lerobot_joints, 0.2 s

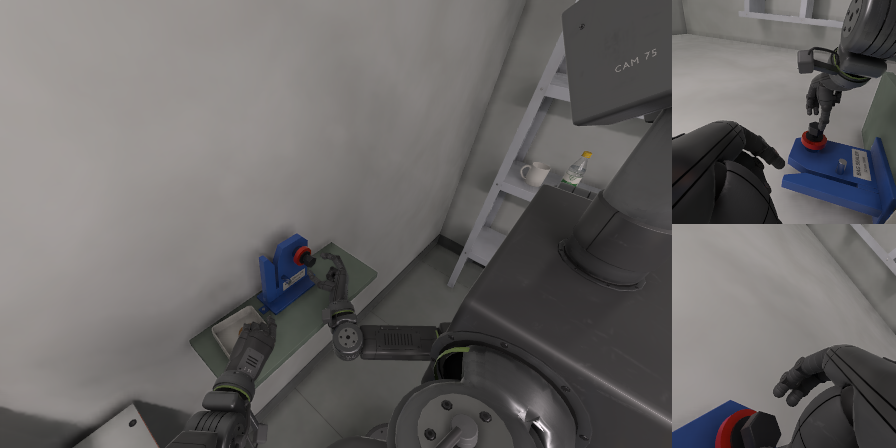R joints -2 -1 -40 86 73 77 -11, 479 -84 142, 100 -1 -1, 0 -92 40, 42, tips 11 13 104, 21 66 105, 5 69 105, -9 34 52, -19 33 46. L joints 73 68 -124 117 -109 -33 132, 428 144 144, 70 -42 -58, 0 81 -58, 44, tips 13 0 105, 13 -78 106, 5 -37 62, -9 -34 56, -18 -33 50. Torso joints 792. Base. Camera 115 325 715, 48 -62 -62, -75 -66 7
{"right_j1.pos": -2.0, "right_j2.pos": -1.1, "right_j3.pos": -39.9, "right_j4.pos": 86.4, "right_j5.pos": 72.7, "right_j6.pos": 76.5, "right_j7.pos": -11.4, "right_grip.pos": 52, "right_thumb_x.pos": 10.6, "right_thumb_y.pos": 13.1, "right_thumb_z.pos": 104.3, "right_index_x.pos": 20.7, "right_index_y.pos": 66.1, "right_index_z.pos": 105.0, "right_middle_x.pos": 4.8, "right_middle_y.pos": 68.5, "right_middle_z.pos": 105.0, "right_ring_x.pos": -8.7, "right_ring_y.pos": 34.4, "right_ring_z.pos": 52.1, "right_little_x.pos": -18.6, "right_little_y.pos": 33.4, "right_little_z.pos": 46.4, "left_j1.pos": 72.6, "left_j2.pos": 67.5, "left_j3.pos": -124.3, "left_j4.pos": 117.2, "left_j5.pos": -109.3, "left_j6.pos": -33.5, "left_j7.pos": 132.1, "left_grip.pos": 55, "left_thumb_x.pos": 12.6, "left_thumb_y.pos": -0.4, "left_thumb_z.pos": 104.7, "left_index_x.pos": 13.1, "left_index_y.pos": -78.2, "left_index_z.pos": 105.7, "left_middle_x.pos": 5.1, "left_middle_y.pos": -36.6, "left_middle_z.pos": 62.1, "left_ring_x.pos": -8.7, "left_ring_y.pos": -33.7, "left_ring_z.pos": 55.5, "left_little_x.pos": -18.2, "left_little_y.pos": -32.8, "left_little_z.pos": 50.3, "t1.pos": 792.3, "forward.pos": 0.0, "left.pos": 0.0, "turn_left.pos": 0.0}

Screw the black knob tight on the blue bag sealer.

{"right_j1.pos": -8.9, "right_j2.pos": 2.6, "right_j3.pos": -38.5, "right_j4.pos": 92.9, "right_j5.pos": 64.6, "right_j6.pos": 74.4, "right_j7.pos": -16.2, "right_grip.pos": 61, "right_thumb_x.pos": 12.0, "right_thumb_y.pos": 8.0, "right_thumb_z.pos": 104.3, "right_index_x.pos": 19.7, "right_index_y.pos": 71.4, "right_index_z.pos": 105.1, "right_middle_x.pos": 5.3, "right_middle_y.pos": 73.7, "right_middle_z.pos": 105.0, "right_ring_x.pos": -8.8, "right_ring_y.pos": 33.9, "right_ring_z.pos": 54.3, "right_little_x.pos": -18.1, "right_little_y.pos": 32.5, "right_little_z.pos": 49.1, "left_j1.pos": 72.7, "left_j2.pos": 67.5, "left_j3.pos": -124.2, "left_j4.pos": 117.3, "left_j5.pos": -109.2, "left_j6.pos": -33.4, "left_j7.pos": 132.0, "left_grip.pos": 55, "left_thumb_x.pos": 12.7, "left_thumb_y.pos": -0.4, "left_thumb_z.pos": 104.7, "left_index_x.pos": 13.1, "left_index_y.pos": -78.4, "left_index_z.pos": 105.7, "left_middle_x.pos": 5.2, "left_middle_y.pos": -36.6, "left_middle_z.pos": 62.2, "left_ring_x.pos": -8.8, "left_ring_y.pos": -33.6, "left_ring_z.pos": 55.5, "left_little_x.pos": -17.9, "left_little_y.pos": -32.8, "left_little_z.pos": 50.3, "t1.pos": 791.8, "forward.pos": 0.0, "left.pos": 0.0, "turn_left.pos": 0.0}
